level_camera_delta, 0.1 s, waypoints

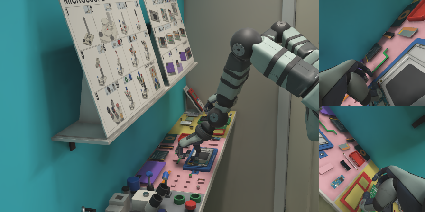R 212 505 1513, 0 100 -1, -96 0 29, 20, tips 14 16 91, 14 62 91, 5 36 62, -9 34 56. L 73 575 1240, -6 100 2, 98 7 -21, 10, tips 14 -24 89, 15 -56 91, 6 -37 62, -8 -34 55. Base. Camera 591, -1 28 96, 100 5 0

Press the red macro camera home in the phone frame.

R500500500500500500501t499499499i500500500m500500499r500500500 L500494500500501500502t501502503i500500500m500500500r500500499 B500500500
